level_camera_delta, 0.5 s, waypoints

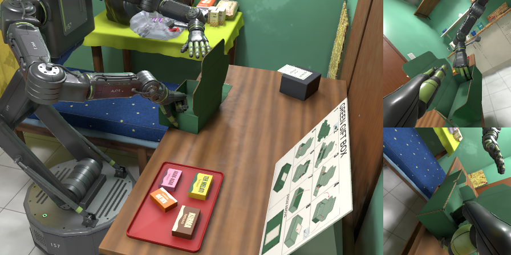R -33 786 1174, 35 93 -11, 36 -3 93, 4, tips 15 33 123, 23 52 125, 5 52 125, -10 43 56, -23 42 51. L 19 703 1435, 2 85 -53, -2 53 85, 30, tips 56 -104 74, 27 -144 97, 5 -154 102, -18 -145 97, -39 -123 85. Base. Camera 1615, 1 57 82, 100 -2 0

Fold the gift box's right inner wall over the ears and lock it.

R498498504500498500496t502517494i498491496m500492496r500500500l501500499 L499499500500500500501t501501500i500500500r501501501l500500500 B500500500
